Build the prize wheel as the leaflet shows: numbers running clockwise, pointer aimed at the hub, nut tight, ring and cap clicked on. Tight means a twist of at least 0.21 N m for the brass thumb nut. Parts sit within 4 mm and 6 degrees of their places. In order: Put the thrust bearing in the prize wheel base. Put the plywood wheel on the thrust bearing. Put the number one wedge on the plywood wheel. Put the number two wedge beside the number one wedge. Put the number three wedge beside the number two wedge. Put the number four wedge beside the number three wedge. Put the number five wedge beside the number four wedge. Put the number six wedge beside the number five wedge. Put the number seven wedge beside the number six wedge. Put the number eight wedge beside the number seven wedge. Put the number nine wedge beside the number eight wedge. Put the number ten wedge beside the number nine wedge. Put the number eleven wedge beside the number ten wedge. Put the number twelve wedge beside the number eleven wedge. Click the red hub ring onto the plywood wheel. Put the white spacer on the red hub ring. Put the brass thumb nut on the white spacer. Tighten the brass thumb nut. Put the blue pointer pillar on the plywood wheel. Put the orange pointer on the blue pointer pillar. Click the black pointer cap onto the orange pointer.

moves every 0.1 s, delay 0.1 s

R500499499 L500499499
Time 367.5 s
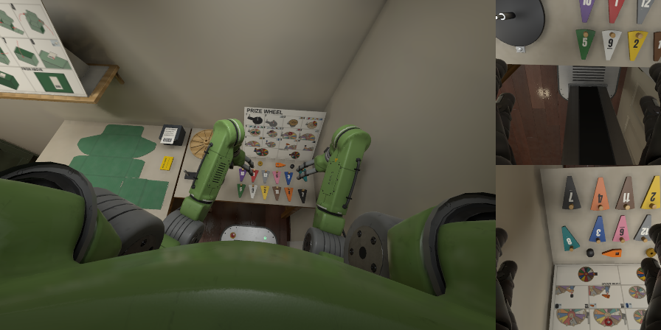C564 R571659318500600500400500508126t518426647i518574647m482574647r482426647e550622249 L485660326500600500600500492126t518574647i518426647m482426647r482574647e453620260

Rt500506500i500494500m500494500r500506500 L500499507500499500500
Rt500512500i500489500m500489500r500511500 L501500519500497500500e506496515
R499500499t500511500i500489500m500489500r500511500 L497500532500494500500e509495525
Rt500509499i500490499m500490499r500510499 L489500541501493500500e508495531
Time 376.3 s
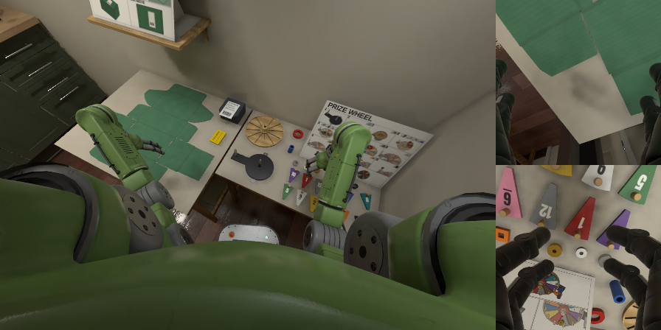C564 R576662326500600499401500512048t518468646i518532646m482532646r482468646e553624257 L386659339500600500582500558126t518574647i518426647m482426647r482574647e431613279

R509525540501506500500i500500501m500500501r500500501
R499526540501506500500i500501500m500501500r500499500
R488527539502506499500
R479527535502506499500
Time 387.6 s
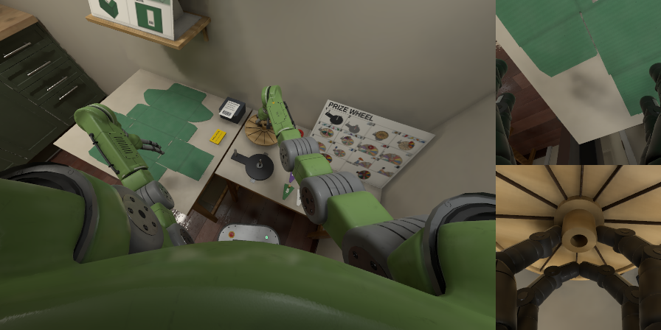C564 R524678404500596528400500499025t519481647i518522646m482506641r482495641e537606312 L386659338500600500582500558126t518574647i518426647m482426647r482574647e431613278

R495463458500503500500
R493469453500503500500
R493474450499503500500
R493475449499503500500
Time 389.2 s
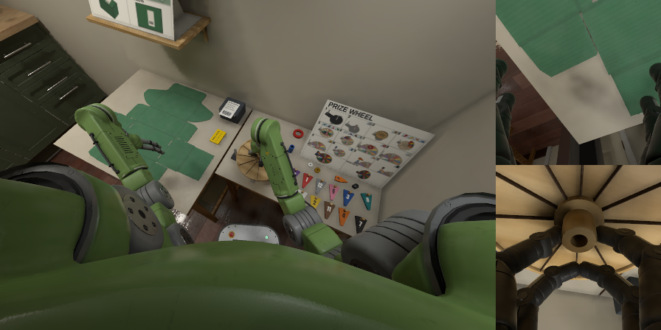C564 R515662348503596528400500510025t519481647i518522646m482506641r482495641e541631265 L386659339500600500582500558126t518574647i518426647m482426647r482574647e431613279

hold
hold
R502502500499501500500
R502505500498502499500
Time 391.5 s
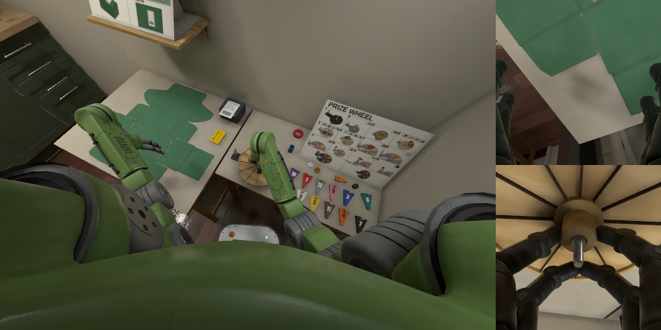C564 R515680348504596526401501512029t519479647i518523647m482508642r482493642e542635262 L386659339500600500582500558126t518574647i518426647m482426647r482574647e431613279

Rt500498500i500502500m500502500r500498500
Rt500493499i500507499m500512502r500487502
Rt500495499i500505499m500514503r500485503
Ri500502500m500513504r500486504
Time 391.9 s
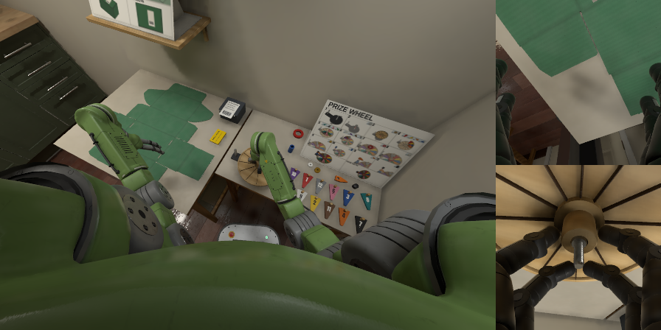C564 R515680348504596526401501512040t519473646i518529646m482517644r482483644e542635262 L386659339500600500582500558126t518574647i518426647m482426647r482574647e431613279

Ri500498500m500509502r500491502
R501497499t500502501m500501502r500499502
R501486499t500504500i500495500r500501501
R502474499499499500500t500505500
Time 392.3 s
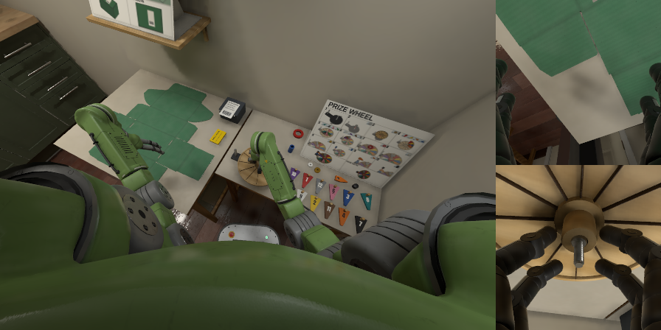C564 R515679348504596526401501512038t519474647i518527646m482524646r482476647e542635262 L386659339500600500582500558126t518574647i518426647m482426647r482574647e431613279

R510464498497499501500t500501500i500499500m500499500r500502500
R522462496495498501500t500504499i500495499m500493498r500507498
R536475492494498501500t500501500i500498500m500499500r500500499
R547492490494497500500m500501500r500498500
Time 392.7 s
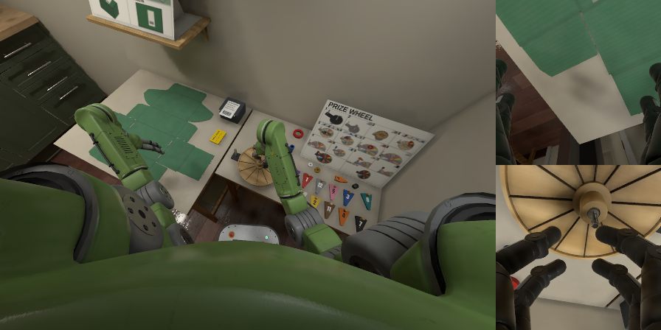C564 R523665346502598521400500509028t519478646i518522646m482519646r482481646e544631264 L386659339500600500582500558126t518574647i518426647m482426647r482574647e432613279

R552507489494497500500r500497501
R552513489494498500500
R552516488493498500500
R551516489494498500500
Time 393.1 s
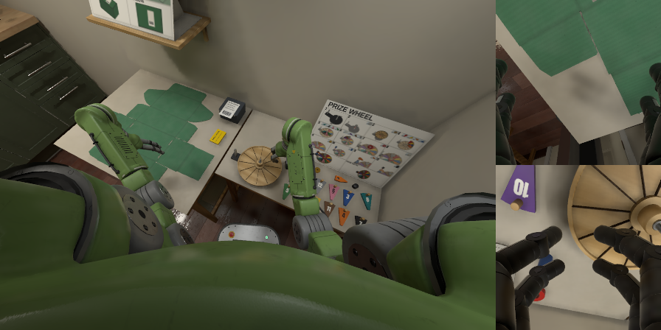C564 R544669342501599513400500505029t519478647i518522646m482522646r482478647e548632261 L385659339500600500582500558126t518574647i518426647m482426647r482574647e431613279

R551516489494497500500
R551516489494497500500
R550517489494498499500
R547518490495498499500
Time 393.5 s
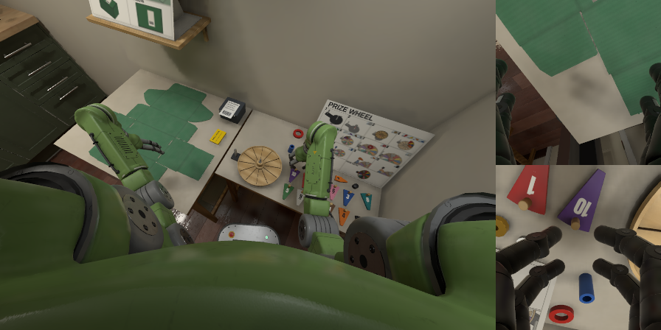C564 R562675338499600505400499502029t519478647i518522646m482522646r482478647e551631260 L386659339500600500582500558126t518574647i518426647m482426647r482574647e431613279

R536518491496498499500
R524515494497499499500
R512509497
hold
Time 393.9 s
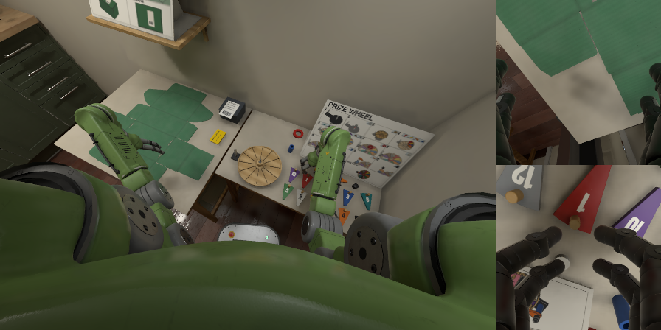C564 R576682335499600500400499500029t519478647i518522646m482522646r482478647e554632262 L385658339500600500582500558126t518574647i518426647m482426647r482574647e431613279

hold
R500499499
R501501499t500503500i500498500m500498500r500503500
R500508499t500505500i500496500m500496500r500505500
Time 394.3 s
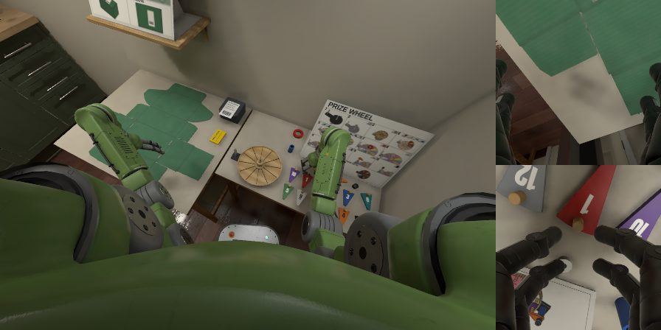C564 R576682335500600500400500500028t519478647i518522646m482522646r482478647e554632262 L386659339500600500582500558126t518574647i518426647m482426647r482574647e431613279

R500515500i500496500m500496500r500505500
R500516500t500505500i500496500m500496500r500505500
R500513499t500505500i500496500m500496500r500505500
R500508498t500505500i500496500m500496500r500505500
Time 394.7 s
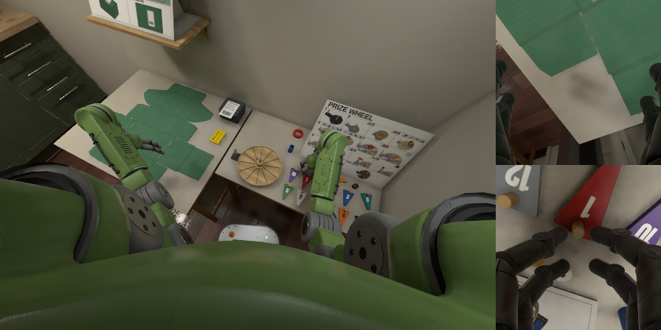C564 R576688335500600500400500500016t519485647i518517646m482517646r482484647e554634262 L385659339500600500582500558126t518574647i518426647m482426647r482574647e431613279

Rt500505500i500496500m500496500r500505500
Ri500496500m500496500r500505500
Ri500496500m500496500
Ri500499499m500499499r500502499
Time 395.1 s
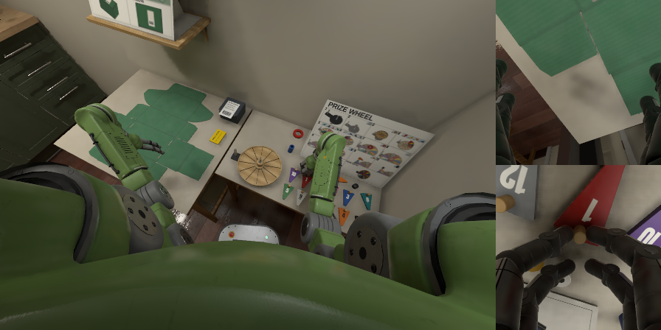C564 R576689335500600500400500500009t519489647i518514647m482512646r482490647e554634261 L385659339500600500582500558126t518574647i518426647m482426647r482574647e431613279

Rt500506498i500493497m500494498r500507497
Rt500510495i500487494m500489495r500512494
Rt500512494i500484493m500486494r500514493
Rt500510495i500484493m500489495
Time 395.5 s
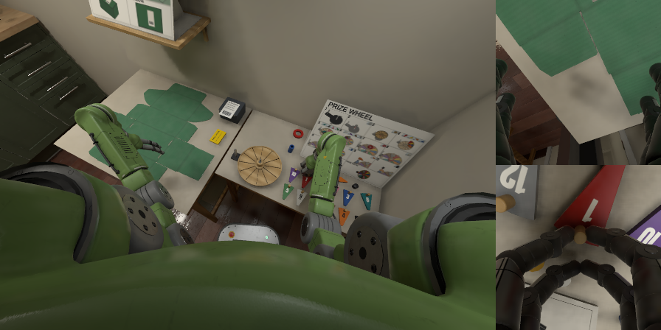C564 R576689335500600500400500500007t519491646i518514646m482507644r482496644e554634261 L385659339500600500582500558126t518574647i518426647m482426647r482574647e431613279

Rt500510495i500483493
R500497500
R497487502
R492478506501499500500
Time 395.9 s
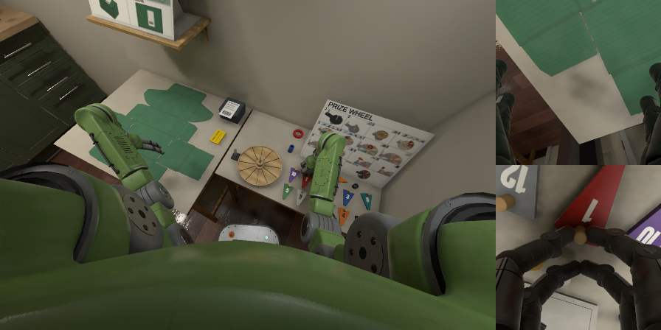C564 R576688335500600500400500500007t519491646i518513646m482507644r482496644e554634261 L385659339500600500582500558126t518574647i518426647m482426647r482574647e431613279

R479476515502499500500
R466480523502498499500
R459486529
R456491532501498499500
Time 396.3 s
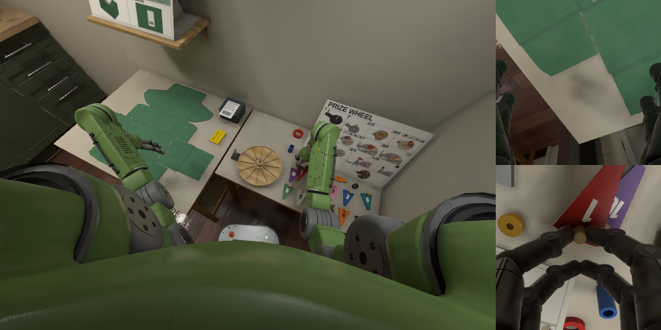C564 R563679344502600502400502498006t519491646i518513646m482507644r482496644e552631268 L385658339500600500582500558126t518574647i518426647m482426647r482574647e431613279

R456493532502498500500
R456493532503498500500
R456494531503499500500
R456494531503498499500
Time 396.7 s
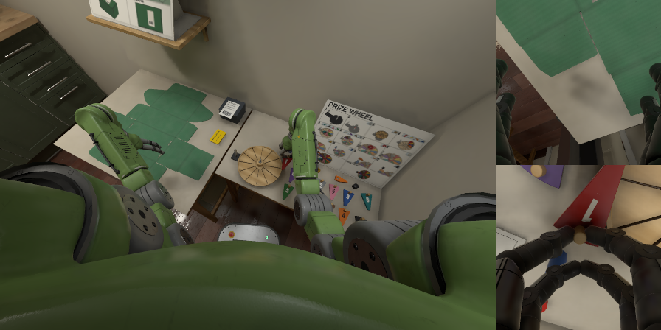C564 R545677358503600505400503495006t519491646i518513646m482507644r482496644e547628279 L385659339500600500582500558126t518574647i518426647m482426647r482574647e431613279

R457495530
R459497529502498500500
R468502523
R478505516502499500500
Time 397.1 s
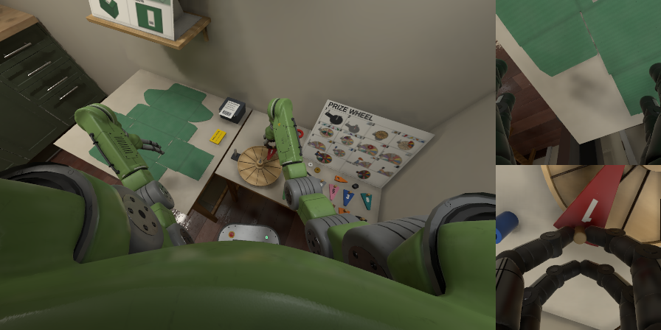C564 R528676370504600506400505493006t519491646i518513646m482507644r482496644e541623290 L386659339500600500582500558126t518574647i518426647m482426647r482574647e432613278

R490504507
R498501501502500501500
hold
R502500499
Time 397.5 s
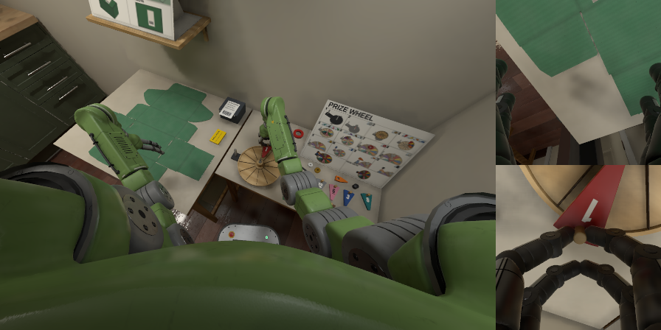C564 R526677372504600508400505493006t519491646i518513646m482507644r482496644e539623291 L386659338500600500582500558126t518574647i518426647m482426647r482574647e431613278

hold
R502502499500501500500
R502504497501502500500
R502506496
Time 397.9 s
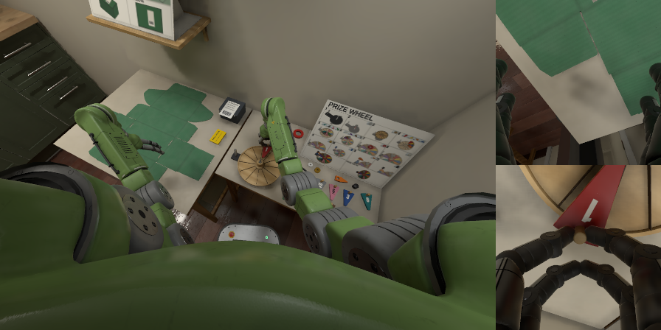C564 R526678372504600508400505494006t519491646i518513646m482507644r482496644e540624291 L386659338500600500582500558126t518574647i518426647m482426647r482574647e431613278

R500505495
R499504494499500500500
R498503493
R498503495498500501500
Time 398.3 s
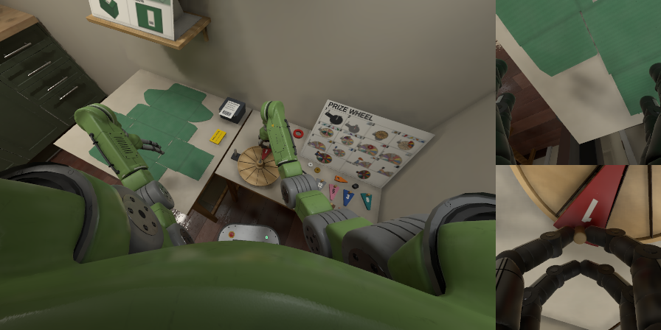C564 R525680370504600508400505495006t519491646i518513646m482507644r482496644e539624290 L386659339500600500582500558126t518574647i518426647m482426647r482574647e431613279

R500503497496500503500
R501504500494500503500
R502505501494500503500
R501503500496500502500
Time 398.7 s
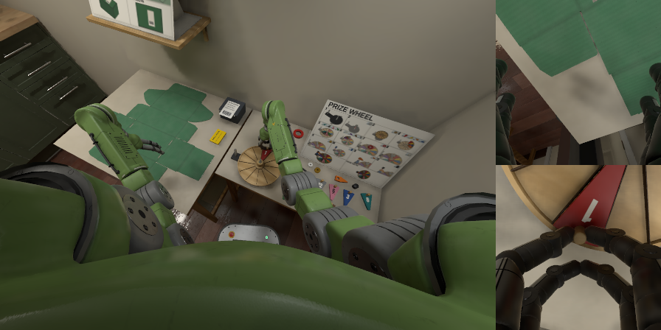C564 R525682369501600501400501494006t519490646i518513646m482507644r482496644e540623293 L386659339500600500582500558126t518574647i518426647m482426647r482574647e431613279

hold
hold
hold
R501500499t500506498i500492497m500495498r500505498
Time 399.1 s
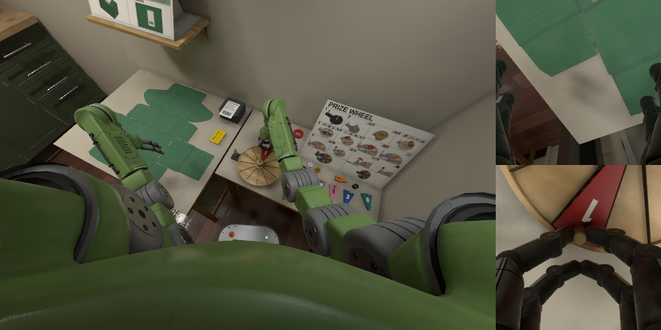C564 R525683369500600499400500494006t519490646i518513646m482507644r482496644e540622294 L386659338500600500582500558126t518574647i518426647m482426647r482574647e431613279

Rt500501500i500500501m500499500r500501500
Rt500499500i500501500m500501500r500499500
Rt500499500i500501500m500502500r500498500
Rt500498499i500502499r500498499
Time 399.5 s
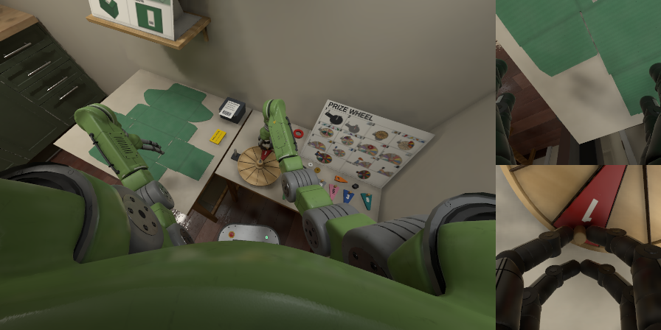C564 R525683369500600499400500494010t519489647i518515646m482509645r482494644e540622294 L386659338500600500582500558126t518574647i518426647m482426647r482574647e431613279

Rt500497500i500503500m500503500r500497500
Rt500491500i500509500m500510501r500488501
R502491498t500491500m500511501r500487502
R504479496i500504500m500509501r500489502
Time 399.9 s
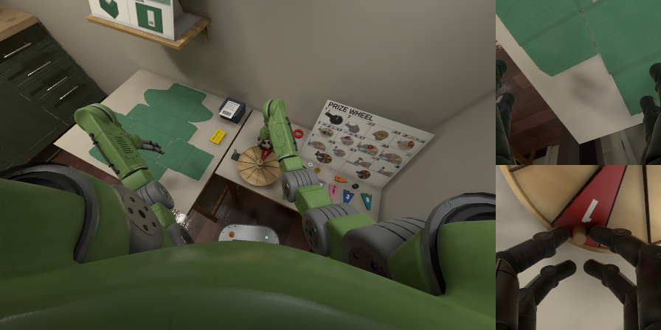C564 R525683369500600499400500494022t519482646i518520646m482515645r482487645e540622294 L386659338500600500582500558126t518574647i518426647m482426647r482574647e431613279

R514477485m500505501r500493501
R526485470500499500500t500499500
R534494460
R537499457e515511462
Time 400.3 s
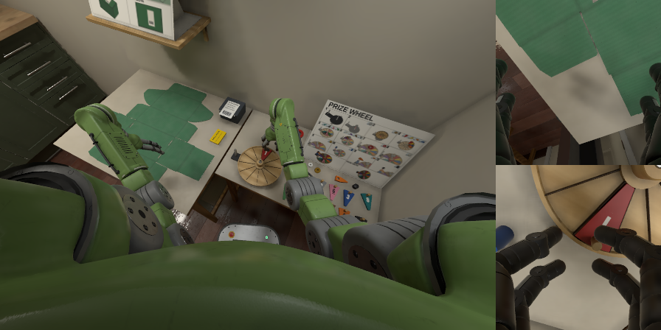C564 R534675359500600500400500494029t519478646i518523646m482522646r482478646e544626283 L386659338500600500582500558126t518574647i518426647m482426647r482574647e432613278

R537502457m500501500
R537503458499499500500
R537505458
R537504458
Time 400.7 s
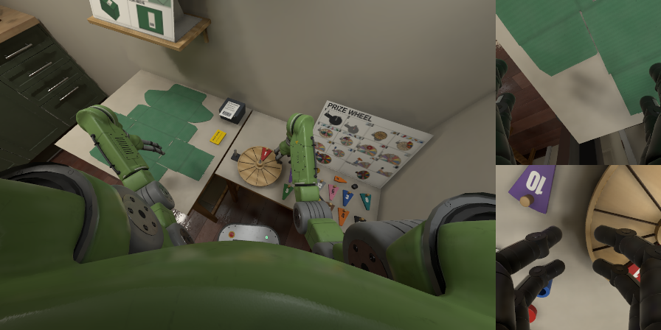C564 R547677345499600501400499493029t519478646i518523646m482522646r482478646e548630271 L386660339500600500582500558126t518574647i518426647m482426647r482574647e431614279

R537504457499499499500
R537503457
R537504457
R537504458500499500500
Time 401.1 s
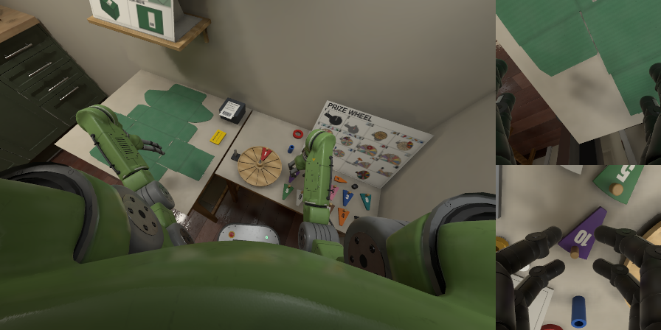C564 R562678328500600500400500492029t519478646i518523646m482522646r482478646e550632255 L385660339500600500582500558126t518574647i518426647m482426647r482574647e431614279

R536505459
R536506459499499499500
R529508465
R521511475
